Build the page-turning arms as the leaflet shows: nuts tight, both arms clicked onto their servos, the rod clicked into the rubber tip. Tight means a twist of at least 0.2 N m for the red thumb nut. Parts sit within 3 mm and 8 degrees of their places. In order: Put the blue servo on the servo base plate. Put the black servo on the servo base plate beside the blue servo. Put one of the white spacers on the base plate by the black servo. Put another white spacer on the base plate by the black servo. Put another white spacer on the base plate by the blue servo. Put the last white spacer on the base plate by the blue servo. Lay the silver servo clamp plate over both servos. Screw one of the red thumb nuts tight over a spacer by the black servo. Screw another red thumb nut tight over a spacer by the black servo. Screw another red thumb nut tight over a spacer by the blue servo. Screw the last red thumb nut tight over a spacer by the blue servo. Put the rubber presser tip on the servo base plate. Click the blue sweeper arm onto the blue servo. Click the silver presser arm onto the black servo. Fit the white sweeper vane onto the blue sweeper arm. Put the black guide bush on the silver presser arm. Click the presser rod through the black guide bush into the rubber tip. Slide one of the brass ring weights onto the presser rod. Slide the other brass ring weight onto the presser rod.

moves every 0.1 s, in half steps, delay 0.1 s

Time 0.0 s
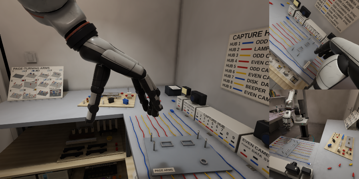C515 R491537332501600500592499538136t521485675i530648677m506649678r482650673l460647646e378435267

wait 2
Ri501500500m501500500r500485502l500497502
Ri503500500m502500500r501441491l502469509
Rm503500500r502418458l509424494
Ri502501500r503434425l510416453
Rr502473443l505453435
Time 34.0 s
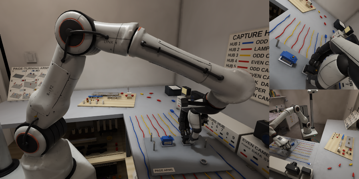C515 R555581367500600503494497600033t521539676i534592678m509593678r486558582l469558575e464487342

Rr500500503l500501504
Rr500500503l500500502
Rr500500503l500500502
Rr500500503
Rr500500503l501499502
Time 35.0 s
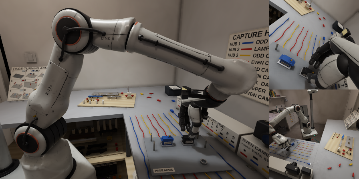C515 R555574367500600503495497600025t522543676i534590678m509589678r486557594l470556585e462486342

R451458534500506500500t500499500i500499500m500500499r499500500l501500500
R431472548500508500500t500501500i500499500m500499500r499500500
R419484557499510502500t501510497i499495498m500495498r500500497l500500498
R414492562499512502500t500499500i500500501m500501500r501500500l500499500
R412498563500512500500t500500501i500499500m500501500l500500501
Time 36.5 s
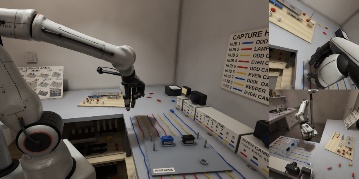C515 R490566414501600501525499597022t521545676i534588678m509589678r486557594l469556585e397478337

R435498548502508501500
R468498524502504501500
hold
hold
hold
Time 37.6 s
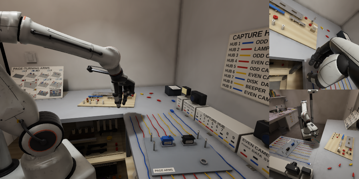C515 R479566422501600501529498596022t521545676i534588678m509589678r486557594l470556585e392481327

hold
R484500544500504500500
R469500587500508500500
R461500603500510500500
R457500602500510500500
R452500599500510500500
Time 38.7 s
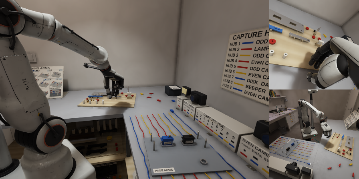C515 R458566462500600499544501590022t521545676i534588678m509589678r486557594l469556585e416476336

R410500562503512499500
R403500545502512501500
R397500526502510501500
R392500510502508501500
R395500503502508501500
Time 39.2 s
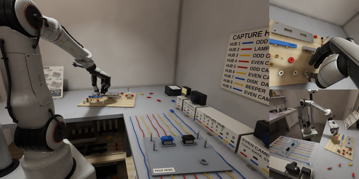C515 R432567478501600499554500584022t521545676i534588678m509589678r486557594l470556585e420475347

R400504498501508503500
R409512498501508503500
R420518497499506502500
R443530498498504504500
R462538499498502504500
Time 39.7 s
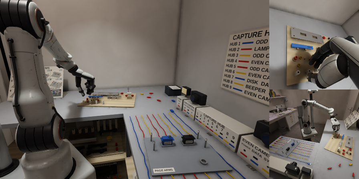C515 R406569478501600501560498580022t521545676i534588678m509589678r486557594l469556585e418475352

R483526498
R496508498499500502500
hold
hold
R500514504
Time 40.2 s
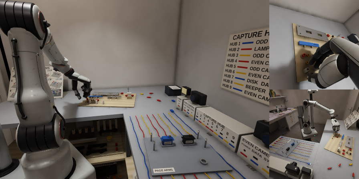C515 R400574478500600500561500579022t521545676i534588678m509589678r486557594l469556585e417475356

R497530510
R498538508
R499532502
R501518498
hold
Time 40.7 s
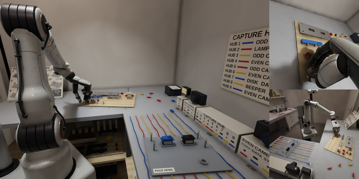C515 R400582479500600500561500579022t521545676i534588678m509589678r486557594l469556585e415476360

hold
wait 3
R502498496
hold
hold
hold
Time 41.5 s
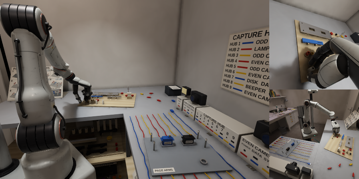C515 R400582479500600500561500579022t521545676i534588678m509589678r486557594l469556585e415476360

Rt500505500i500495500m500495500
hold
Rt500505500i500495500m500495500
Rt500504500i500495500m500495500
Rt500504500i500495500m500495500
Rt500504500i500495500m500495500
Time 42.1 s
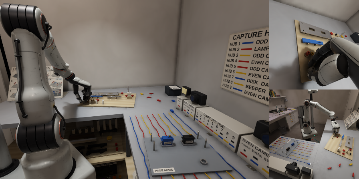C515 R400582479500600500561500579007t521552677i534580678m509580678r486557594l469556585e415476360

Rt500504500i500494500m500495500
Rt500502499i500498499m500499499r500500499
Rt501507497i499497498m500497497r500501497l501500497
Rt501512496i498496498m500495497r500500496l501501496
Ri498495498r500500496
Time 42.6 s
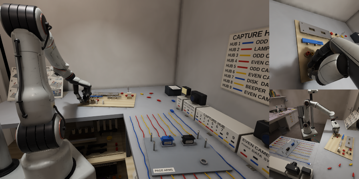C515 R400582479500600500561500579003t522554676i534578678m509579677r486557592l470556583e415476360

Rr499500496l501501496
Ri499493497r499500496
Rr500501496l500501497
Ri499494498m499494497r500501496l500501497
R499488497
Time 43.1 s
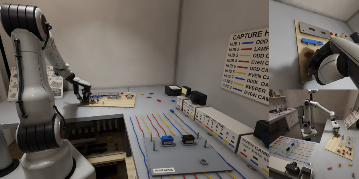C515 R400582479500600500561500579002t522555676i534577678m509578678r486558585l470558577e415476360

R499470497r500501496l500501497
R504450497
R512434495m500495498r500501497l500501497
R527430487r499502498
R546436476
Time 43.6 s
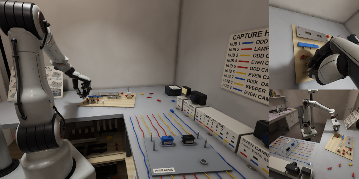C515 R403569478500600500561500579002t522555676i534577678m509578677r486559580l469559572e417475353

R567450467
R582468459
R591484454
R594494452
R597498451
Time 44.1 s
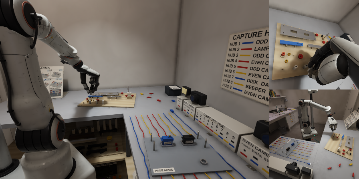C515 R425561467499600500561500579002t522555676i534577678m509578677r486560580l469560572e421475337

R597498451
R598500449
R598500449
R597498451
R595498450
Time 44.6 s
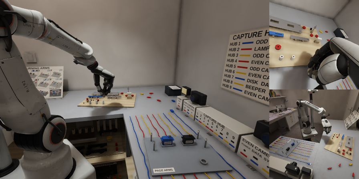C515 R449561455499600500561500579002t522555676i534577678m509578677r486560580l469560572e417477326

R596500448
R595500445
R594500443
R593498442
R593498442
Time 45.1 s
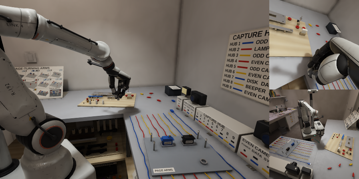C515 R475561441499600500561500579002t522555676i534577678m509578677r486560580l469560572e406479324

R592498439
R590500438
R589500436
R587500435498500499500
R586500434
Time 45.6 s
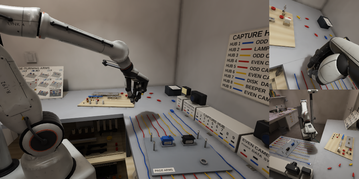C515 R502561422499600500561500579002t522555676i534577678m509578677r486560580l469560572e402477335

R584500433
R583500430
R581500429
R580500427
R579500426
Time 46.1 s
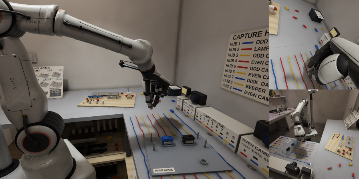C515 R523561405499600500561500579002t522555676i534577678m509578677r486560580l469560572e410475343

R577498425
R577500425
R575500424
R576500422
R576498422
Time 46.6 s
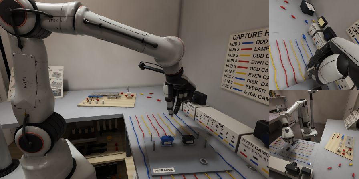C515 R547561381499600500561500579002t522555676i534577678m509578677r486560580l469560572e430475347

R574500426
R573502427
R566508433
R558514440
R547522452
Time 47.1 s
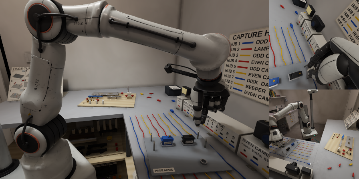C515 R566563362499600500561501579002t522555676i534577678m509578677r486560580l469560572e449480344

R533534467
R518530482
R505514494
hold
R497498501499500497500
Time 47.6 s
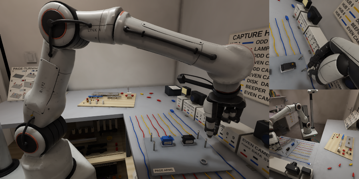C515 R571569357499600499561501579002t522555676i534577678m509578677r486560580l469560572e455482342

hold
R497498501
hold
R497498501
R496498503
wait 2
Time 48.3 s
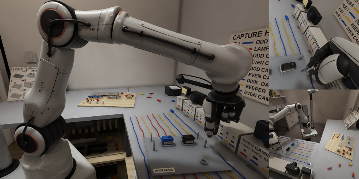C515 R571569358500600499561501579002t522555676i534577678m509578677r486560580l469560572e454482342

R497498501
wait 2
R495504504
R493510510501500498500
R492512512
R494512512501500498500
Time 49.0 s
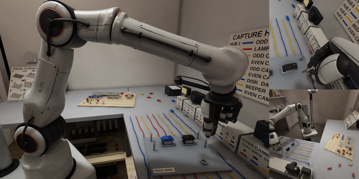C515 R570571359501600500561500579002t522555676i534577678m509578677r486560580l469560572e453482343

R498508508
R501506503
R502504501
R500504500
R498504499
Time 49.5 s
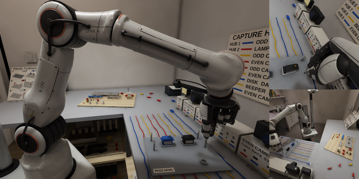C515 R570573361501600500561500579002t522555676i534577678m509578677r486560580l469560572e454482343

R498504499t500509497i498493497r500501499
R497502501
hold
hold
hold
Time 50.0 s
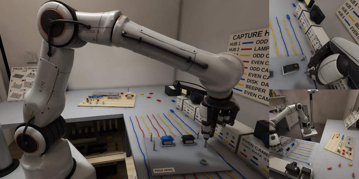C515 R570574361501600500561499579002t521554676i534577677m509578677r486561579l469560572e454482343

R498510499
R498522499
R498528499
R497526501
R498528499
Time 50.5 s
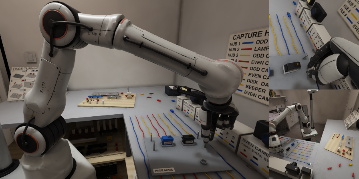C515 R570578361501600500561499579002t521554676i534577677m509578677r486561579l469560572e455482343

R496526498
R496514498
hold
hold
Rt500505499i499497499m500498499
Rt500499500i500499500m500499500
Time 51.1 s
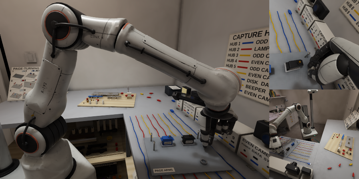C515 R570583360501600500561499579002t521555676i534577677m509578678r486561579l469560572e457483342

Ri500501500m500501500
Rt500498500i500501500m500501500
Rt500498500i500502500m500502500
Rt500497500i500502500m500502500
Rt500493500i500509499m500509499r500498505l501498505
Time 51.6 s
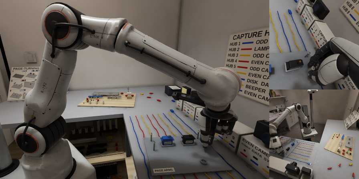C515 R570583360501600500561499579008t521552676i534580678m509581678r486561579l469560572e457483342

Ri500510499m500509499l500498504
Rt501495500i499506500m500506500r500497509l501497508
Rt501498501m500501501r500499506l500499505
Rt500499501i500499501m500499501l500500504
Rr500500503l501500502
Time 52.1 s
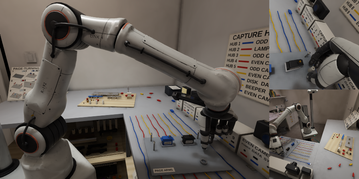C515 R570583360501600500561500579024t521545677i533589678m509590678r486557589l469556580e457483342

Rr500500503l501500502
Rr500500503l501500502
Rr500500503l500500502
R499486502m500499500l500499502
R499466502
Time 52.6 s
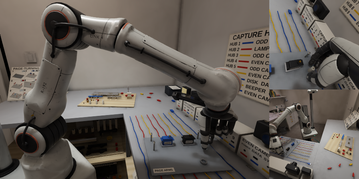C515 R570583360501600500561500579023t521545677i534589678m509589678r486557594l469556584e457483342

R495446502500502500500
R490440506500504500500l501500500
R474446520500508500500
R450458537500516500500
R429472551500522500500
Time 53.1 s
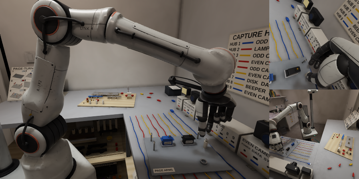C515 R566570363501600500565499576023t521545677i534589678m509588678r486557594l470555585e450480344

R420482560500524500500
R416492563499526502500
R414498564499528502500
R414500564500526500500
R419498562500526500500
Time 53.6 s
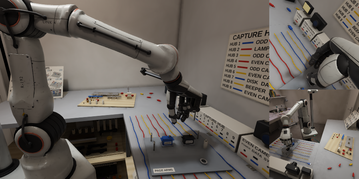C515 R544567380501600500582499557023t521545677i534589678m509588678r486557594l470556585e422475347

R423498557499524502500
R428498553501522503500
R430500554501522503500
R431500552501524503500
R431500552501524503500
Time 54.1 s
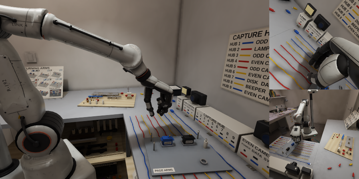C515 R524566395502600499593499537023t521545677i534589678m509588678r486557594l470555585e402477340

R431500552499522502500
R426500557499524502500
R422502561501526503500
R418500564501528503500
R415500564500528504500
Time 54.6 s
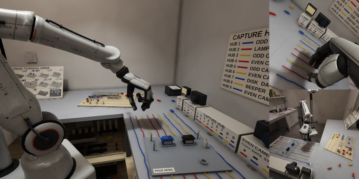C515 R503566411502600500599498514023t521545677i534589678m509588678r486557594l470555585e400479328

R418502564500528504500
R417502565499528506500
R415502564499528506500
R414502566499528506500
R414502566499528506500
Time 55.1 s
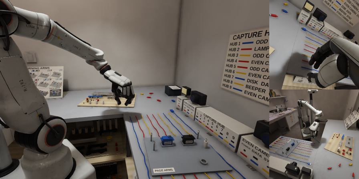C515 R479566429503600500599497487023t521545677i534589678m509588678r486557594l470555585e414477330

R413502565499528506500
R414502564499528506500
R415504564499528506500
R414504566499528506500
R413502565500528504500
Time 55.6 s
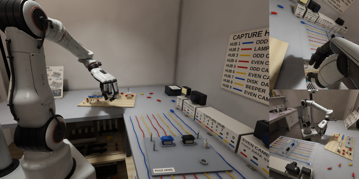C515 R456566447503600500592498461023t521545677i534589678m509588678r486557594l470555585e420475352

R414502564500528504500
R415502564501528507500
R415502564501528507500
R415502564500528504500
R416504563500528504500
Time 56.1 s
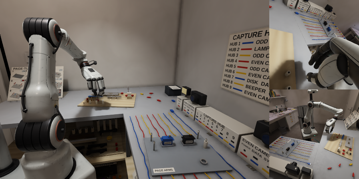C515 R429566466503600500576498435023t521545677i534589678m509588678r486557594l470555585e414483383

R423508557502526505500
R431516552502522505500
R441524546500518504500
R456534534500514504500
R472536519502510505500
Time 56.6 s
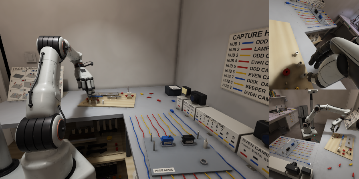C515 R412571479503600499562498422023t521545677i534589678m509588678r486557594l470555585e408495402

R487522507
hold
R500498500
hold
hold
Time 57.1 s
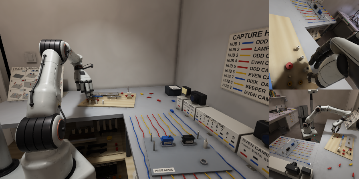C515 R410574481501600500561500421023t521545677i534589678m509588678r486557594l470555585e407496403

hold
hold
R503500495
hold
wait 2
R511516497
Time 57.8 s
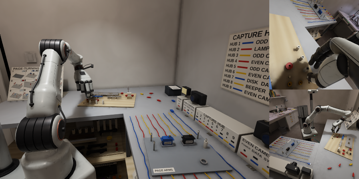C515 R410574480500600500561500421023t521545677i534589678m509588678r486557594l470555585e408496403

R518532496
R515538497
R505532498
R501518498
R499504497
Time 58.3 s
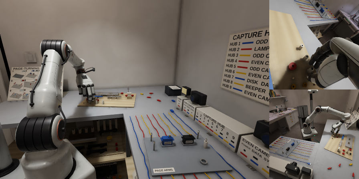C515 R413582480500600500561500421023t521545677i534589678m509588678r486557594l470555585e408496404

hold
hold
Rt500504500i500497500m500497500
Rt500506500i500494500m500494500
Rt500506500i500494500
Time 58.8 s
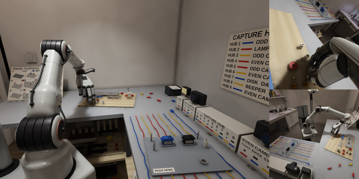C515 R413583480500600500561500421019t521547677i534587678m509586678r486557594l470555585e408496404

Rt500506500i500494500m500494500
Rt500505500i500494500m500494500
Rt500505500i500494500m500494500
Rt500502499i499498499m500499499
Rt501506497i499497498m500497497r500500498l500500499
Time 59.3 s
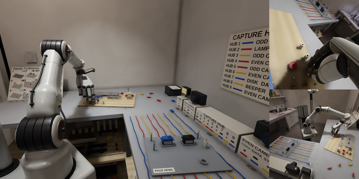C515 R413583480500600500561500421004t521553678i534579679m509578679r486557594l470555585e408496404

Rt501511496i498495498m500495497r500500496l500500496
Rt501513496i499494498r500500496l501500496
Rm499494498r500500496l501501496
Rr500500496l501501496
Ri498494498r500500496
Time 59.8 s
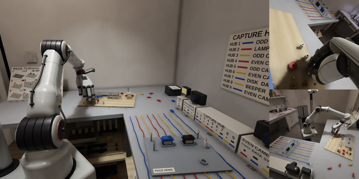C515 R413583480500600500561500421001t521556676i534578678m508578678r486557589l470556580e408496404

Rt501511497r500501496l500501497
Rr500501496l500501497
R501494498
R501480498r499501496l500501497
R502460496
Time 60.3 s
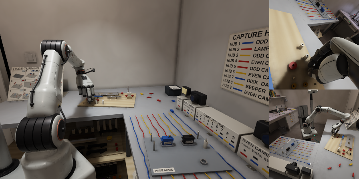C515 R413582480500600500561500421000t522556676i534579678m508577678r486558583l470558575e408496404

R507442495
R515434488r500502499l500501499
R532436476
R550444463500498500500
R568462450498496499500
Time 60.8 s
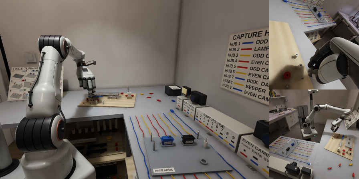C515 R418566477500600501561501421000t522556676i534579678m508577678r486560580l469559572e411492399

R579476442498496499500
R586488438498496499500
R587496435498496499500
R587500435496496498500
R590500434497496496500
